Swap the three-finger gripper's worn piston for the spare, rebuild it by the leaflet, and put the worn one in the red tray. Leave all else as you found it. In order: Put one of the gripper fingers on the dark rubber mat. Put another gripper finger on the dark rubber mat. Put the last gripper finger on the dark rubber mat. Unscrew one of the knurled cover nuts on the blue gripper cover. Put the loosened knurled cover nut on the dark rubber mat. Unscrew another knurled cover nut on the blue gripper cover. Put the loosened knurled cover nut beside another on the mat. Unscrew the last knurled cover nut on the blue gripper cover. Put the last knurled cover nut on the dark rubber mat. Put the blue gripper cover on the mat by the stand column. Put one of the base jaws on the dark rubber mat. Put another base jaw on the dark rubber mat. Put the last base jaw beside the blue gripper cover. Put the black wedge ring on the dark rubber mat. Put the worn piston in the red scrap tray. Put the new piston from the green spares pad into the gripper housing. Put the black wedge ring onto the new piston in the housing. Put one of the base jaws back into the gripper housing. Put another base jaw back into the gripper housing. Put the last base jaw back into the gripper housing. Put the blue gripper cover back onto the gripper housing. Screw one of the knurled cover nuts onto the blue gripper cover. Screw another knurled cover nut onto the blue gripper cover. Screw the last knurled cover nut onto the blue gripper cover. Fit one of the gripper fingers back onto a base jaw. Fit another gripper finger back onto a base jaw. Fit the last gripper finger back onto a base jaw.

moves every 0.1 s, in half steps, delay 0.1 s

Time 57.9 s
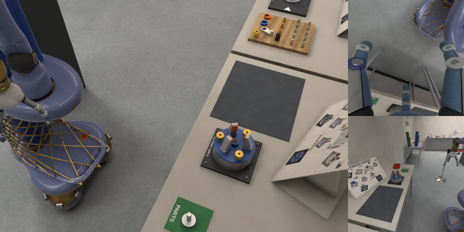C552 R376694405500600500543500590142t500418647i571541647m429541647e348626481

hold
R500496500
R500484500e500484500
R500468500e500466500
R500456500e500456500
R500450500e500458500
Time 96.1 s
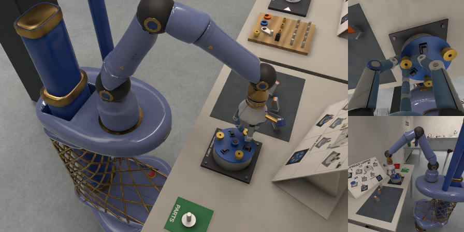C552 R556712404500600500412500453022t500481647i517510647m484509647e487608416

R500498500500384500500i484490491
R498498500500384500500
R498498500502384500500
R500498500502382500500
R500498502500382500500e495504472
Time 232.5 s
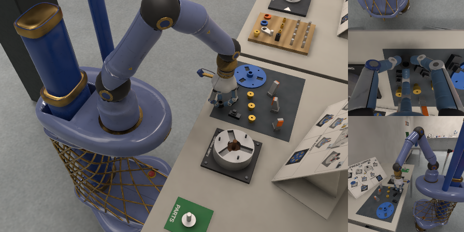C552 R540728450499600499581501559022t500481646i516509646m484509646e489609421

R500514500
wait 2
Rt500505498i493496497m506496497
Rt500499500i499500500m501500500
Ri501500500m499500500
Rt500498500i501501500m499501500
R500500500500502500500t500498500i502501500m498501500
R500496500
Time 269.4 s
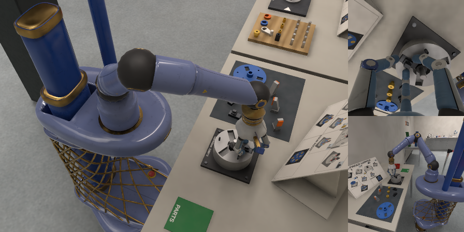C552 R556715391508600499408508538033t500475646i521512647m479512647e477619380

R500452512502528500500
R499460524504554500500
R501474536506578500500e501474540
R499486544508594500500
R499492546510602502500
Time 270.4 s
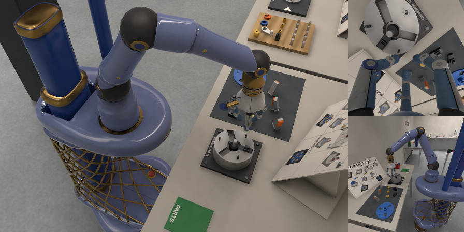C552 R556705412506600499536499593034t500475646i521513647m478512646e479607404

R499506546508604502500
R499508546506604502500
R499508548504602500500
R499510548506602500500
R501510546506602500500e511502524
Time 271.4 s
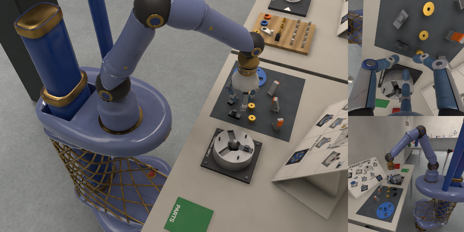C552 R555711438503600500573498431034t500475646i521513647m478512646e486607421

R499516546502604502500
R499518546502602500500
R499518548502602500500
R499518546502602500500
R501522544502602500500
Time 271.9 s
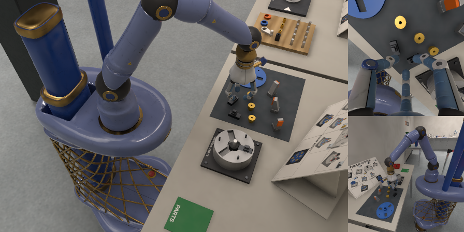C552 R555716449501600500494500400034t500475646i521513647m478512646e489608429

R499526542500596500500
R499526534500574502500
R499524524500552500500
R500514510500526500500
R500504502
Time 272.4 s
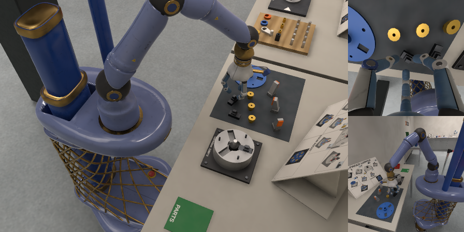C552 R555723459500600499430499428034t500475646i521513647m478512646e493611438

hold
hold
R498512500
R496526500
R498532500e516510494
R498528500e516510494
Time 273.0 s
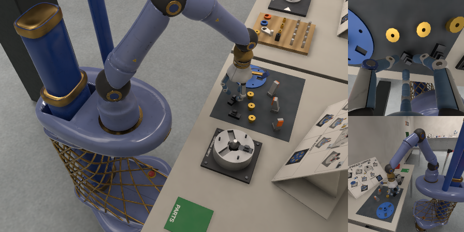C552 R555726459500600499430499428034t500475646i521513647m478512646e494612439

R500516500e508504498
Re502502500
R500500500
hold
Ri492495499m509495500
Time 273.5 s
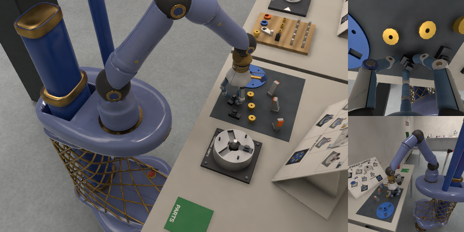C552 R555730459500600499430499428034t500475646i521513647m478512646e497614438

Ri490494499m510494500
Ri491495500
Ri494497500
Ri492496499m504498499
Ri490495498m506498499
Ri487494496m508497498
Ri486494494m511497497
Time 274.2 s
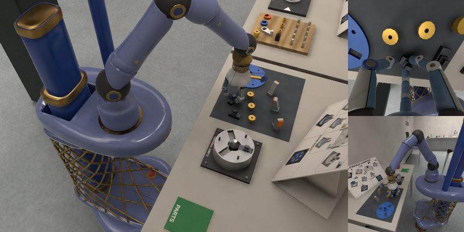C552 R555729458500600499430499428021t500475646i514507649m486507648e497614438

Ri486494491m513497495
Ri487496491m515498493
hold
hold
hold
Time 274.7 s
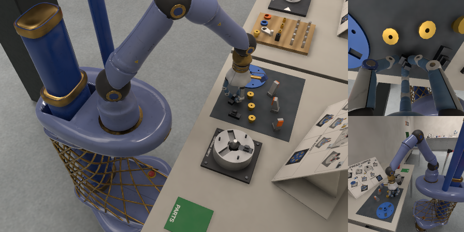C552 R555730459500600499431499428020t500475646i514505647m487505647e497614438

R500476496502498498500
R498452486502494498500
R489440456500480496500
R482438426498464492500
R478444405498454488500
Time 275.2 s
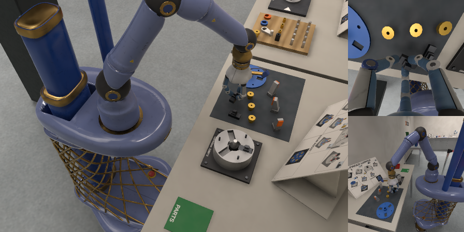C552 R553720452503600500439502421020t500475646i514505647m487505647e491609435

R475458395498448488500
R475470389496446488500
R475478387494446488500
R475488389492446488500
R475496393490448488500
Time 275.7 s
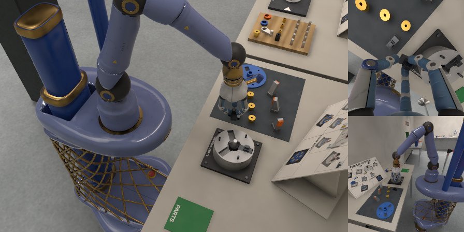C552 R546710420516599502489504401020t500475646i514505647m487505647e470601423

R480506417492460492500
R487512448494474494500
R495510474
R498502492
hold
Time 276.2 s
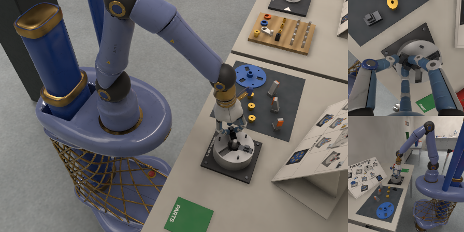C552 R543712407521598502510500401020t500475646i514505647m487505647e468600420

hold
hold
R502502502498502502500
R502506502498504504500
R502506502
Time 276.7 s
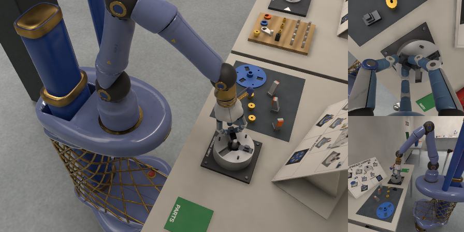C552 R544713407520598501509499400020t500475646i514505647m487505647e469601420

R500506502
R500504502
R500504500
hold
R498502500
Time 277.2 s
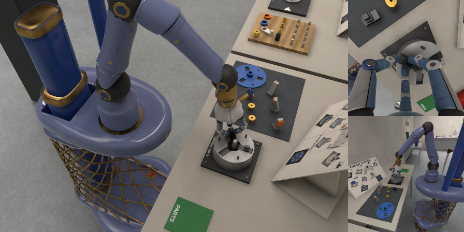C552 R544714407519598501509499400020t500475646i514505647m487505647e470601420

R496502500
hold
R500502500500500504500
R502504500502500510500
R506504498502500518500
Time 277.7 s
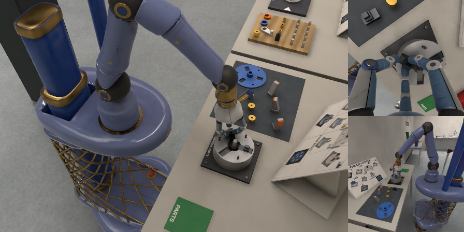C552 R544715407516599501509500400020t500475646i514505647m487505647e472602419

R508504498503500524500
R508506498505500524500
R506506498508500520500
hold
hold
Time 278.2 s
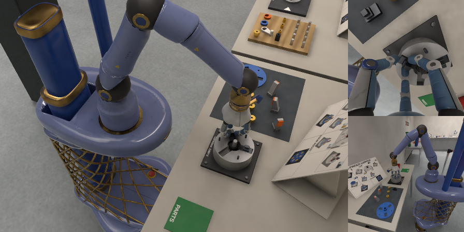C552 R545717407498600506508506401020t500475646i514505647m487505647e481605416

R500498500
hold
Ri509505500m491505500
Ri512507499m488507499
Ri511506498m489506498
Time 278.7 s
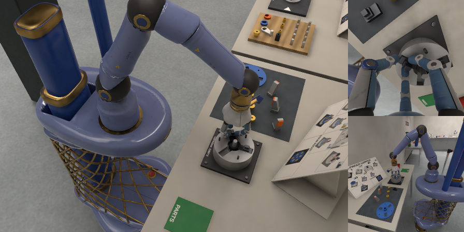C552 R545717407498600506508506401023t500475646i517506646m485507647e482606416

R500500500i509506500m491505500
Ri501502501m498502501
Ri497501501m502501501
Ri494499502
Ri495499501
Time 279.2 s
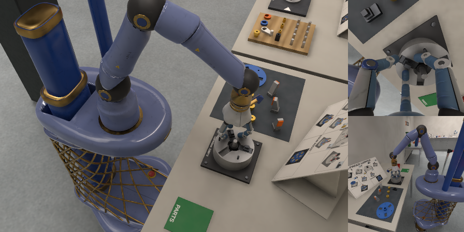C552 R545717407498600506508506401036t500475646i524512646m477513646e482606416

Ri498500500
Ri498500499
hold
Ri500501500
Ri501500500
R500496500i502501500
R500478500
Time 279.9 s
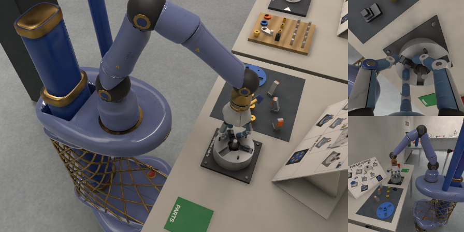C552 R545716407498600506508506401033t500475646i521512646m478512646e481606416

R500462504500496500500
R503462526500476500500
R511472554498454498500
R516496584498430496500
R519518603496412494500
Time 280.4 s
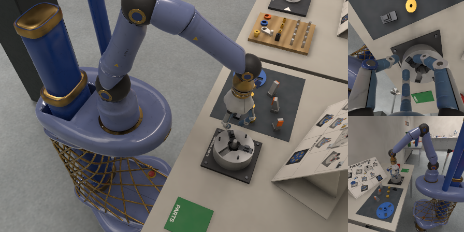C552 R547709418498600504540504409034t500475646i522513646m478513646e479604420

R519538605496410496500
R518550596496418498500
R512552568498442498500
R505544538500468498500
R502524514502488498500
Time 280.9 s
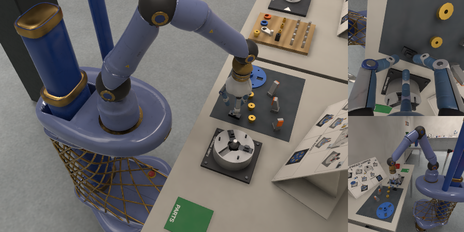C552 R551721439499600500586501449034t500475646i522513646m478513646e487608423

R500508504
R498500500500500500500
hold
R500500500
R500502500
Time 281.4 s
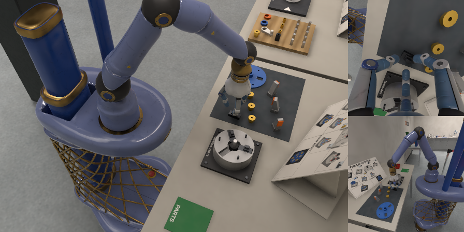C552 R551722440500600500587500451034t500475646i522513646m478513646e489609423

R500512500
R500524498
R500530498
R500526500
R500516500
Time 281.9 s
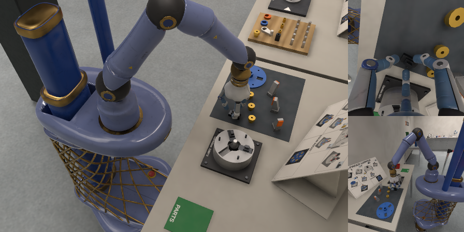C552 R551728440499600500587500451034t500475646i522513646m478513646e493611423

hold
hold
hold
Ri490494500m510494500
hold
hold
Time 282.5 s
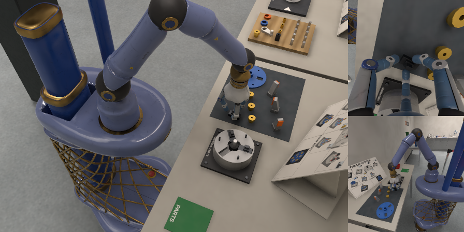C552 R551729440500600500587500451025t500475646i516509647m484509647e493611423

hold
Ri495497499m506497499
Ri493496499m509496498
Ri490495498m511495497
Ri488495496m513495495
Ri487495494m514495493
Ri486496492m515496491
hold
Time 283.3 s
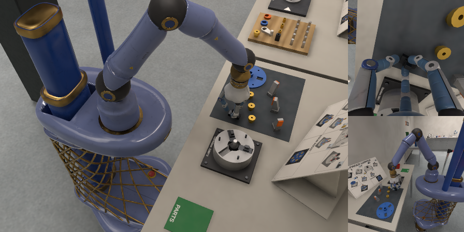C552 R551729440500600500587500451020t500475646i514505648m487505648e493611423

hold
R496482488502492500500
R493462472504482500500
R487446448504468502500
R484436430506456504500
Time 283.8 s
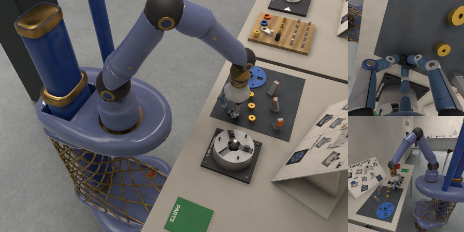C552 R550725437500600501590501457019t500475646i514504647m487505647e490609421

R480432417510448504500
R478436411510444504500
R478444407510442504500
R476450401512438504500
R475460397514436502500e481504454
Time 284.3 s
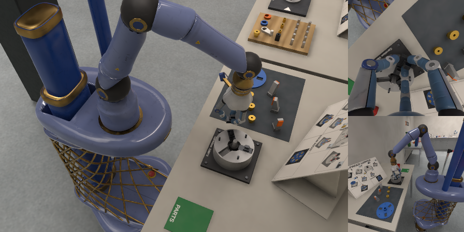C552 R544707412494599509599505511019t500475646i514504647m487505647e476605411

R475476397516436500500
R476506409514444500500
R482534432510456500500
R491544460506474500500
R496542484502490500500
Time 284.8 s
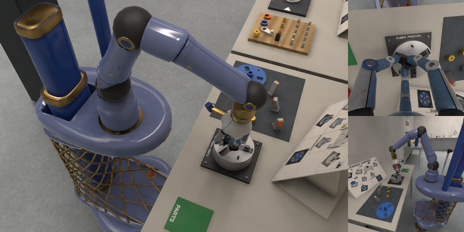C552 R538706391488598517583501556019t500475646i514504647m487505647e475608399

R498526496
hold
hold
hold
hold
R502500500500504500500
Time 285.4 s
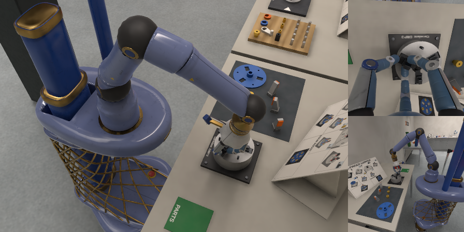C552 R537712388487598517581500559019t500475646i514504647m487505647e477610396

R502502498502508502500
R502504498
R500504500
R500504500
R500504500
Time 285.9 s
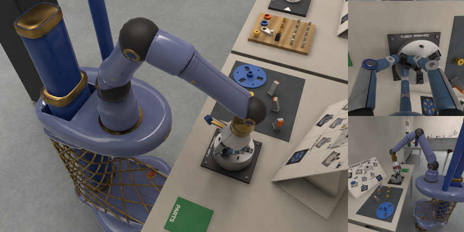C552 R538713388487597519583500556019t500475646i514504647m487505647e478611395

R500504500
R500502500
R502502498
hold
R500502500496502498500
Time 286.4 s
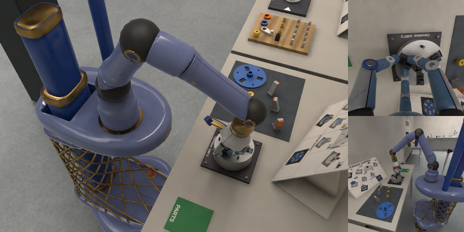C552 R538714388487597519583500556019t500475646i514504647m487504647e479611394

R498504502490500496500
R498504504484500494500
R498502506478500491500
R498502508476498493500
R498504506478498495500
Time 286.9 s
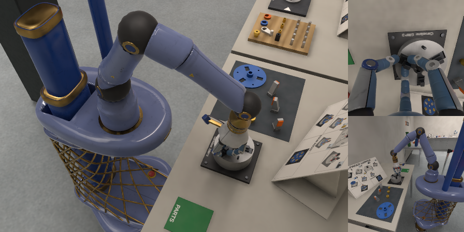C552 R537716389492600505583504556019t500475646i514504647m487505646e477607401

R498502504488500498500
R498500502
hold
hold
Ri509505500m490506500
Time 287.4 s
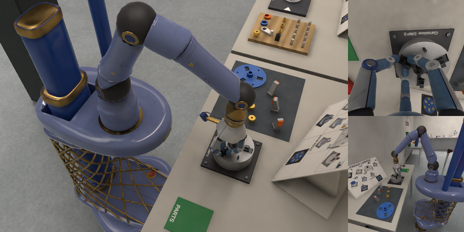C552 R537716389493600498583507556019t500475646i514504647m487505646e476607404

Ri512507499m489506498
Ri511506498m489506498
Ri509506500m491506500
Ri501503501m498503502
Ri497502501m501501502
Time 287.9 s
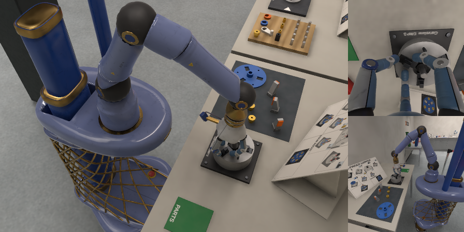C552 R537716389493600498583507556037t500475646i526511646m475512645e476607404

Rm504500502
Ri497500500m504499501
Rm502500500
hold
hold
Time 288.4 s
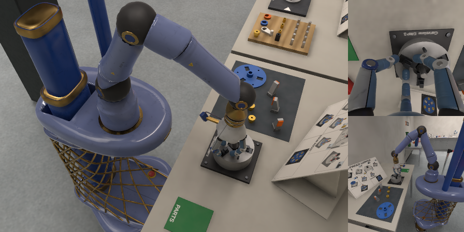C552 R537716389493600498583507556033t500475646i522512646m479512647e476607404

R500476500t500495500i504503500m495503500
R504450506
R513442536
R524448567
R534466595500500498500
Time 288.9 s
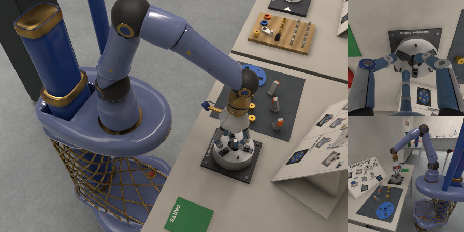C552 R539706395494600497583507556043t500470646i526515646m474515647e474604408

R539486609
R543500615502500498500
R543508617
R543512619502500498500
R543516617502500496500
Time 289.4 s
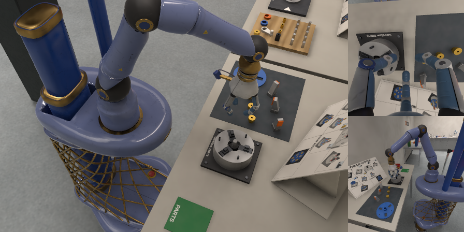C552 R550704425495600497583506556044t500470646i526515646m474515647e480605414

R543520617
R541524615504500496500
R541526615e561536530
R541528613502500496500e563542538
R541532613502500496500e561546548
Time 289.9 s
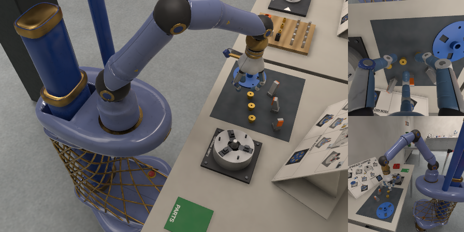C552 R563711460497600499583504556044t500470646i526515646m474515647e500616424

R541536615
R541540611502500496500
R539542603502500494500
R530540579
R519534548
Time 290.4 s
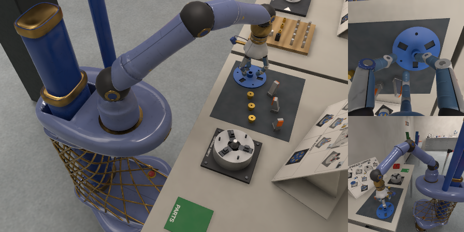C552 R573722488499600499583502555044t500470646i526515646m474515647e514631441

R509520522
hold
hold
hold
R502510498t500502500i498499500m503498500
